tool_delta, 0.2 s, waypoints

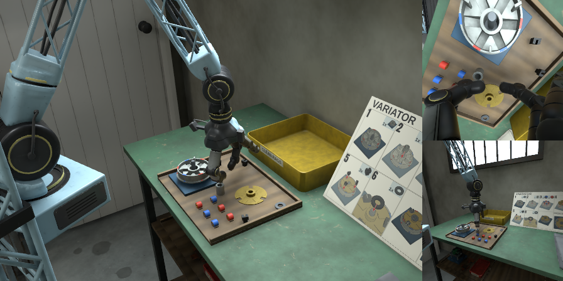R -14 696 1074, 2 100 4, 53 -5 85, 26, tips 0 -26 158, 30 124 157, 0 23 160, -30 124 157. Camera 759, -4 48 88, 100 9 0

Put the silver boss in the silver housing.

R502486494500500500499t500500500i500501499m500500499r500501499
